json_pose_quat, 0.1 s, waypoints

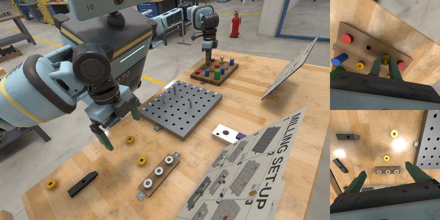R 382 -336 172, 0 0 -100, -1 100 0, 110. L 389 365 56, -1 0 -100, -7 100 0, 23. Base. Camera 691 -524 508, -46 60 -65, 85 50 -15
{"right": {"position": [0.382, -0.336, 0.172], "rotation": [0.001, -0.003, 1.000, 0.001], "gripper": 0.110}, "left": {"position": [0.389, 0.365, 0.056], "rotation": [0.006, 0.033, -0.999, 0.000], "gripper": 0.023}, "base": [0.000, 0.000, 0.000]}

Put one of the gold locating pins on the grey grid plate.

{"right": {"rotation": [0.000, 0.001, 1.000, 0.001]}, "left": {"position": [0.391, 0.348, 0.089], "rotation": [0.005, 0.033, -0.999, 0.000], "gripper": 0.012}}
